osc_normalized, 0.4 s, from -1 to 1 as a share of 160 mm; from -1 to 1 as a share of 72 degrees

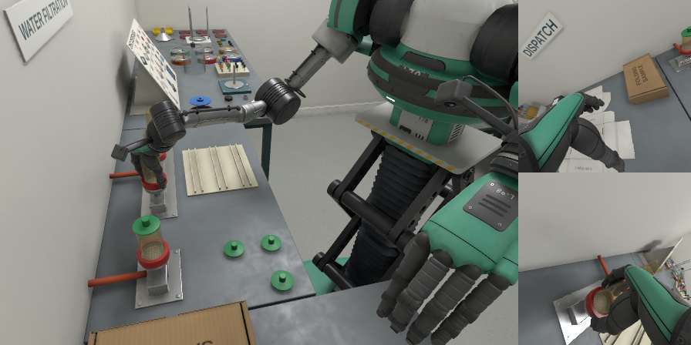R 559 -325 93, -7 -5 -100, 25 -97 3, 59, tips 14 9 125, 21 82 126, 4 83 125, -13 78 122, -28 80 109. L 441 271 286, 1 0 -100, -100 0 -1, 96, tips 15 12 123, 21 -106 124, 4 -106 125, -13 -107 122, -28 -104 102. Camera 714 331 585, -48 -64 -60, -82 57 3

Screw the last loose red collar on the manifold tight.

[-0.016, 0.013, -0.002, 0.000, 0.001, 0.650, -0.40, 0.003, -0.025, 0.000, 0.000, 0.020, 0.000, 0.000, 0.020, 0.000, 0.000, 0.055, 0.000, 0.003, 0.047, 0.000, -0.001, 0.002, 0.000, 0.000, 0.000, 0.000, -1.00, 0.000, 0.000, 0.000, 0.000, 0.000, 0.000, 0.000, 0.000, 0.000, 0.000, 0.000, 0.000, 0.000, 0.000, 0.000]
